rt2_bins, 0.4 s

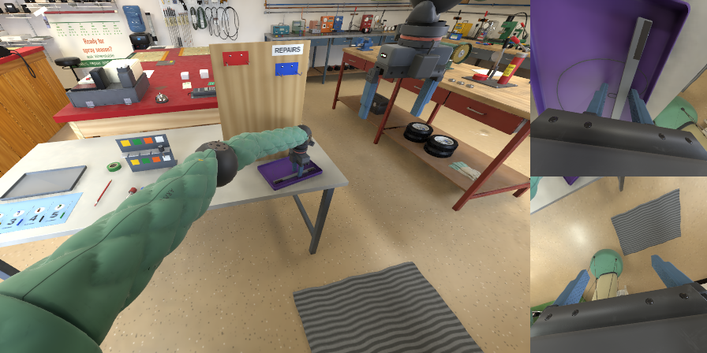R 552 -328 502, 0 0 -100, 0 -100 0, 110. L 943 -255 23, 0 0 -100, -93 -36 0, 38. Camera 148 -16 688, 76 -7 -65, -10 -99 0

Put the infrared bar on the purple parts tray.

0 128 128 128 128 128 128 0 122 127 182 128 128 128 167
